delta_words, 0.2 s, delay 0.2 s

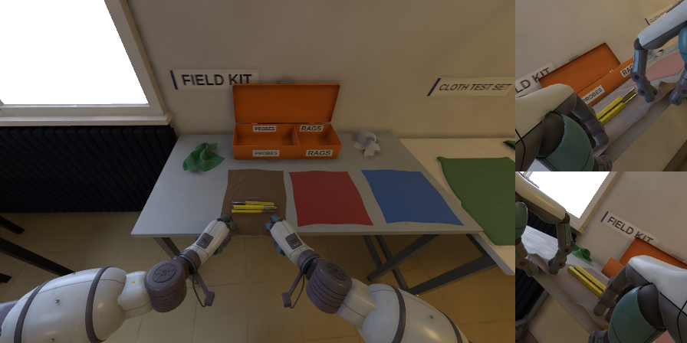R 53 620 303, -23 85 48, -37 -53 76, 23, tips 21 37 153, 30 80 154, 6 81 155. L -101 622 305, 23 85 48, -36 53 -77, 19, tips 22 -43 152, 30 -79 154, 6 -85 154. Base. Head 0 45. Camera 1447, 0 71 71, 100 0 0

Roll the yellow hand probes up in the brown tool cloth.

R down 3 away 1 tipaway 0 close 2t500500500i500500500m500495498 L down 3 near 1 tipaway 0 close 7t500498501i500506499m500500500 B500500500
